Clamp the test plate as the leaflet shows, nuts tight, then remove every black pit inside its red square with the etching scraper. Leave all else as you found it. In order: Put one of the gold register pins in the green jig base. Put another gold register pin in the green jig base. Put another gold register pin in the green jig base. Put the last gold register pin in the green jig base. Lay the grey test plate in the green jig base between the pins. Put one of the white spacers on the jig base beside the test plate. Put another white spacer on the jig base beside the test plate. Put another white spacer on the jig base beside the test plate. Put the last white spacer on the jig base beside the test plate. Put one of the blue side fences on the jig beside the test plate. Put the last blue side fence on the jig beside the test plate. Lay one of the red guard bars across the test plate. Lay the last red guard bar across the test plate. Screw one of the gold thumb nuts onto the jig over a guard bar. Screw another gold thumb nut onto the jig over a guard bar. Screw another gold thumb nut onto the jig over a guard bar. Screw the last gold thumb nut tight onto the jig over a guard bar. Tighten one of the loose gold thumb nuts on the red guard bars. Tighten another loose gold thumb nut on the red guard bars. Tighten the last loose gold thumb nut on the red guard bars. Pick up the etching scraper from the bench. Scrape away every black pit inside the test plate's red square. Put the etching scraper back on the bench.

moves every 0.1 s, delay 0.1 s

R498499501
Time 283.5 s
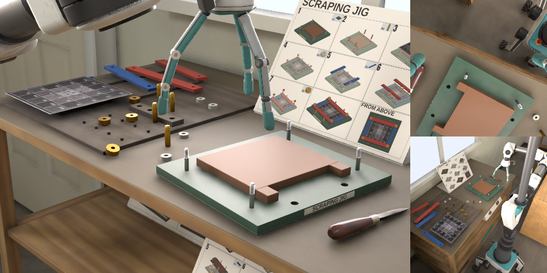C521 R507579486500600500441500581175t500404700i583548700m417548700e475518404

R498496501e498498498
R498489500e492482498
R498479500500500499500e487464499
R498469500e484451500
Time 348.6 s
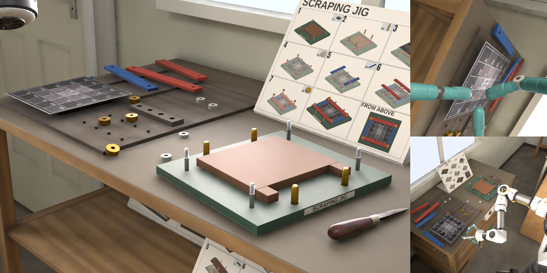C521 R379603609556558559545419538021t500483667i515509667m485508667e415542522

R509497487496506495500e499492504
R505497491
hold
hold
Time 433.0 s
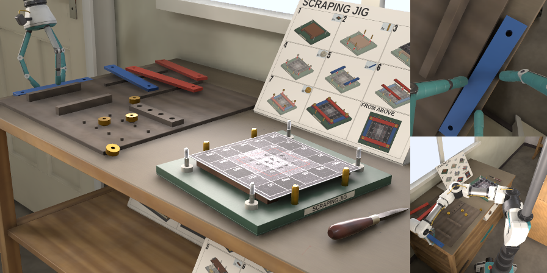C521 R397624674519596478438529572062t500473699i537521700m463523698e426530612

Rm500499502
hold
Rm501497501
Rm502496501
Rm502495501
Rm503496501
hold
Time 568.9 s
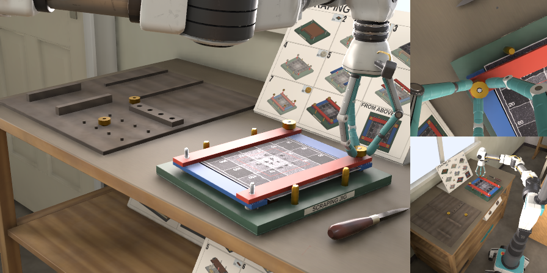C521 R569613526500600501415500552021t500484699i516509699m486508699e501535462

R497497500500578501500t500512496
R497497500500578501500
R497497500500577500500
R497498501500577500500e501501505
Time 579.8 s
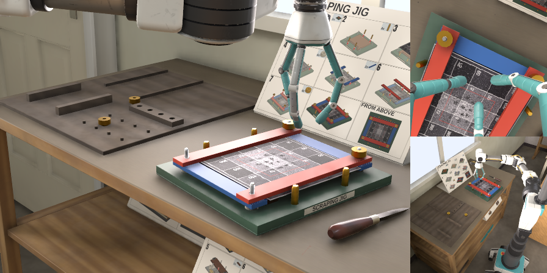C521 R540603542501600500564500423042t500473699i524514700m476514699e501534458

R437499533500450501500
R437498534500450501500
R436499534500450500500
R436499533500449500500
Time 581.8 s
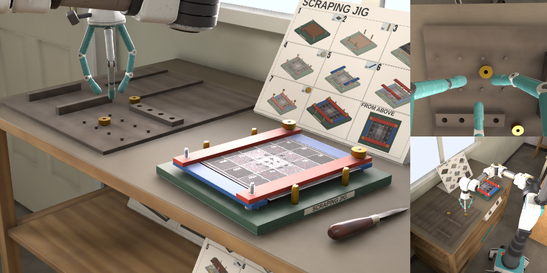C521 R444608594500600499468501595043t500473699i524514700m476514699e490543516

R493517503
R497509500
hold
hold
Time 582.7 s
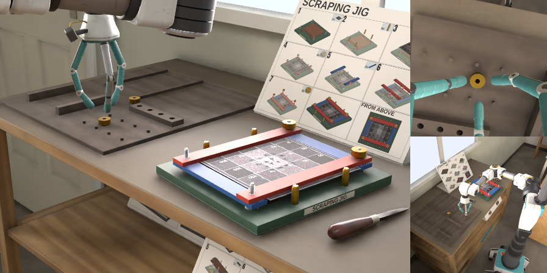C521 R443616594500600500459500591043t500473699i524514700m476514699e490546515

R498521498
R498516499
R498510500
hold
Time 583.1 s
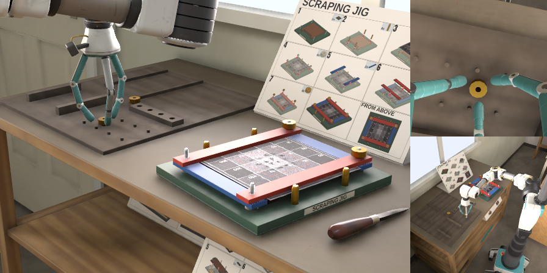C521 R443622594499600500459499591043t500473699i524514700m476514699e489549514

hold
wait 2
Rt500504501i495498500m504498501
hold
Rt500505500i495497500m504497500
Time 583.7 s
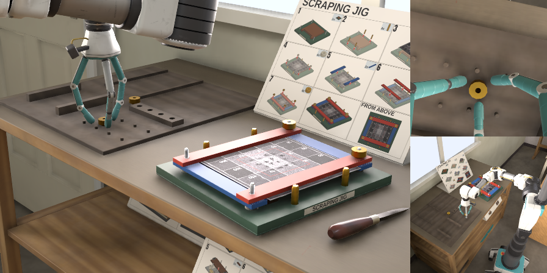C521 R443623594499600500459499591038t500475700i522513700m478513700e489550514

Rt500506500i495497500m505497500
Rt500506500i495497500m505497500
Rt500506500i495497500m505497500
Rt500501500i495497500m505497500
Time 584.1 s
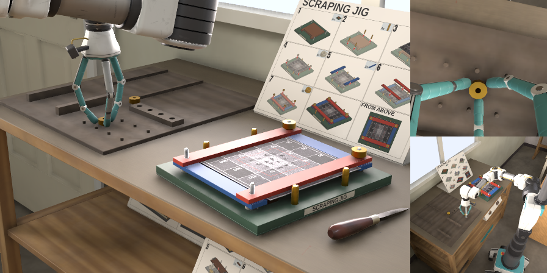C521 R443623594499600500459499591025t500481700i516510700m484510700e489550514

R499497500t500504498i496497498m505497498
R499484499t500511496i488492495m513493495
R500469498500497500500t500518494i480488491m520488491
R506455490500489500500
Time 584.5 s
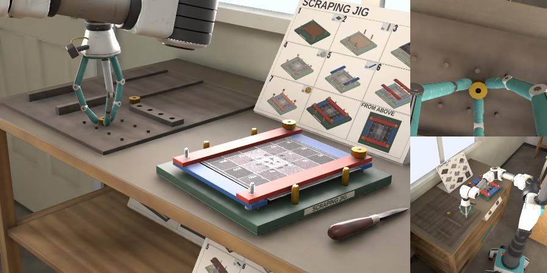C521 R443621594499600500459499591022t500483699i515509700m486509700e490548514

R513449480500480500500m518488492
R523456465500473499500t500513496i484490494m514490494
R531466454500470499500m514489494
R536479446499469500500e522482441
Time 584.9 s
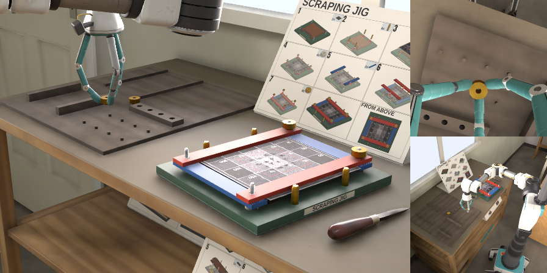C521 R448606587500600501441499581021t500483699i514509699m486509699e495541505

R538487443499468500500e520486433
R539493443499468500500e516488430
R539497443499468500500e512490428
R539498443499469500500t500514495i484489493m516489493
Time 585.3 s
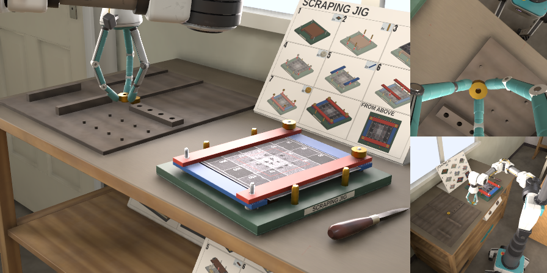C521 R461602569499600501416499555021t500483699i514509699m486509699e501536484

R539499442499469499500t500516495i481488492m518488492
R539499442500469499500t500513496i485490494m515490494
R539499442500468500500
R539499442500468500500m514489494
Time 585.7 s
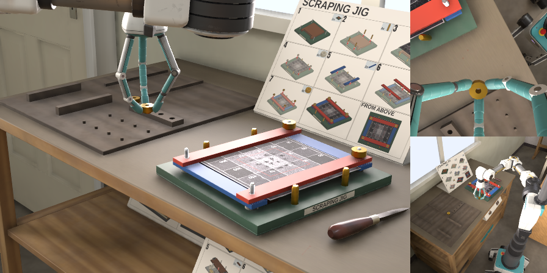C521 R474602551500600501403500523021t500483699i514509699m486509699e501533460

R539499442499468500500t500515495i483488493m517488493
R539498443499468499500t500517495i480487492m519486492
R539498443499468499500t500519494i478486491m521485491
R539498443500468499500
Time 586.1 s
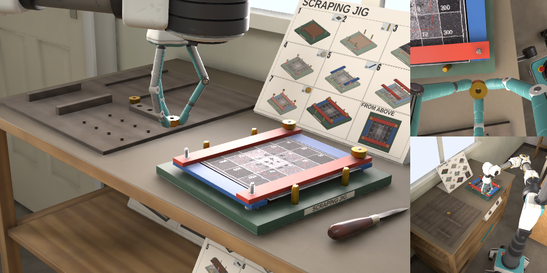C521 R487602532499600500401499488021t500483699i514509699m486509699e496529438

R539499442500469500500
R539499442500469500500
R539499442500468499500
R540498442500468499500e470488455
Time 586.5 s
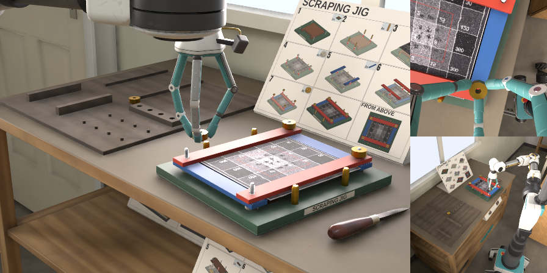C521 R500602513499600500411499455020t500483699i514509699m486509699e487524421

R539499443500468499500
R536501446499470499500t500518494i479485491
R532505452499473499500
R522511466499480499500
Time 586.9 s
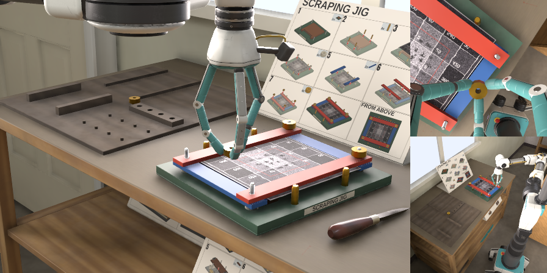C521 R513603495500600500432500427020t500483699i514509699m486509699e478521409

R513515480500487500500t500513496i486489494m514489494
R505513491500493500500
hold
hold
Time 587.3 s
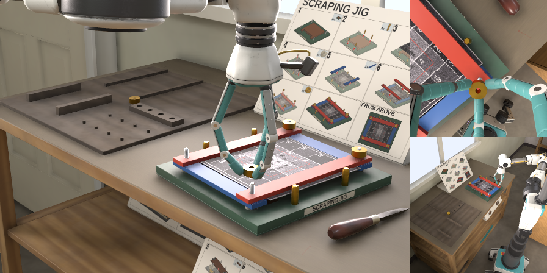C521 R518607488499600500444499417021t500483699i514508699m486509699e477520407

hold
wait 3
R498498501
hold
hold
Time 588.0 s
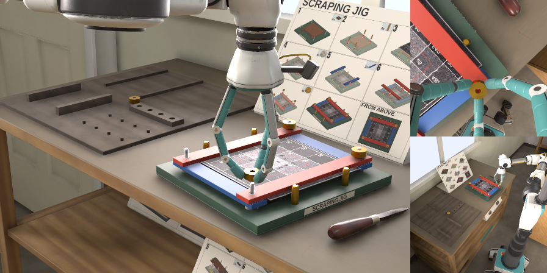C521 R518608488500600500444500417021t500483699i514508699m486509699e477520407

R499500500m514488494
R499501499
R499502499
R499503499
R499503499
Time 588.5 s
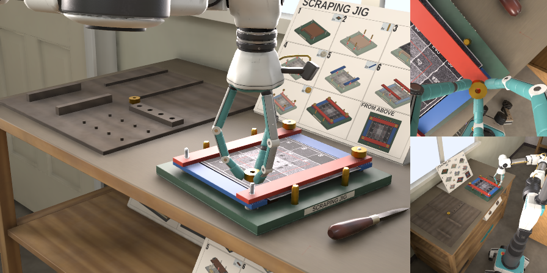C521 R518608488500600500444500417021t500482699i514508699m485508699e477520407

R498503500
R498502500
Rt500515496i485488494
Rt500516495i483487493m517486493
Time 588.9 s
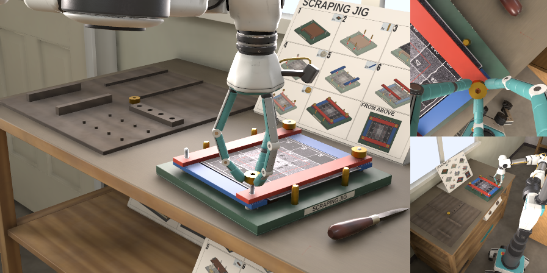C521 R518609488500600500444500417021t500482699i514508699m486508699e477519408

Rt500518494i480486491m519485491
Rt500520494i479485491m520485491
Rt500519494i480485491
R499500500
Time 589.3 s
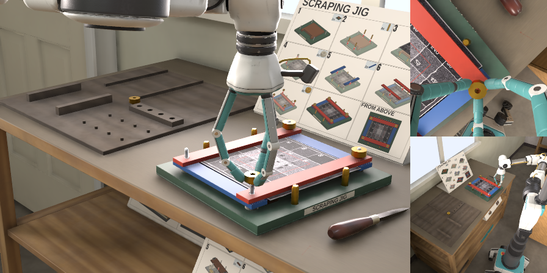C521 R518609488500600500444500417020t500482699i514508699m486508699e477519408

R499498500
R498497499
R498496498
R498497498t500514496i487489495m513489495
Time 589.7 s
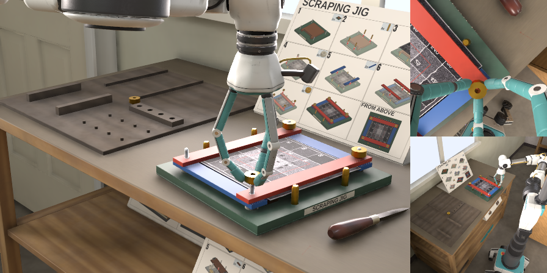C521 R518609488500600500444500417020t500482699i514508699m486508699e477519407

R498499499
R498502500
R498503500m513488494
R498503500
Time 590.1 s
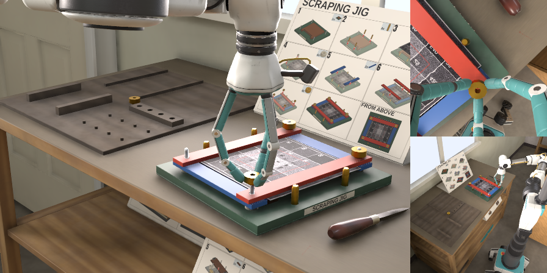C521 R518610488500600500444500417021t500482700i514508699m485508699e477519407

hold
hold
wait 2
R499501500
R499505500
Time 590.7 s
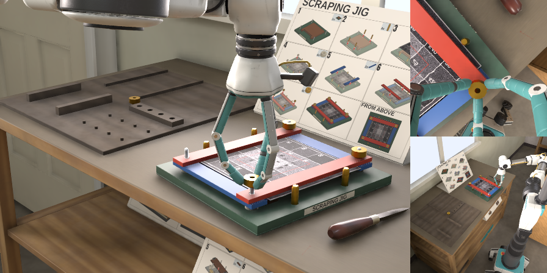C521 R518610488500600500444500417021t500482700i514508699m485507699e477519407

R499507500
R498507500
R498504500
hold
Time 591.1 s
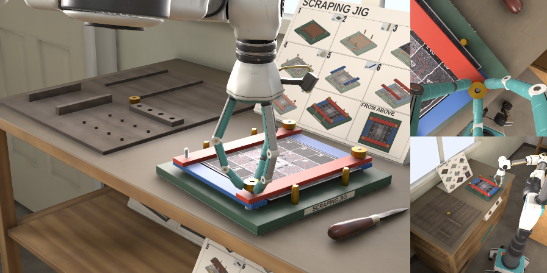C521 R518613488500600500444499417021t500482700i514508699m485507699e477519408

Rt500516495i486488494m515488494
Rt500517494i483486492m517487492
Rt500519493i481485491m519486491
Ri480484491m520485491
R499500500500512500500
R499500500500535500500e499503498
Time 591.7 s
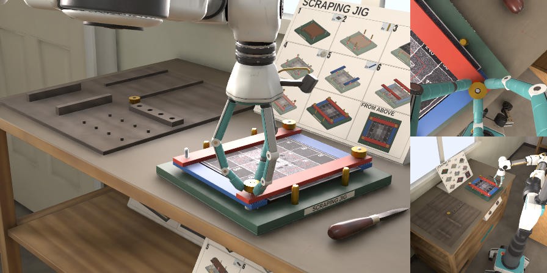C521 R518613488500600500442500418020t500482699i514507699m486508699e477519408

R499500500500557500500
R499500500500570500500
R499500500500575500500
R499500500500576500500e499502498
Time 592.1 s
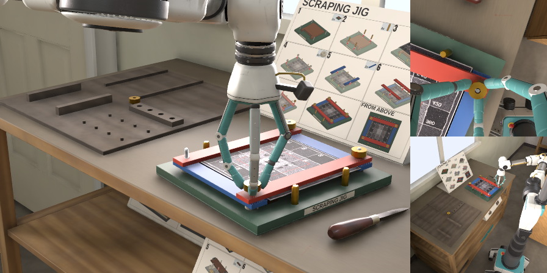C521 R518613488500600500404500472020t500482699i515507699m486508699e477520408

R499499500500577500500
R499499499500577500500
R499499499500577500500i480485491m519483491
R499499499500577500500e500502500
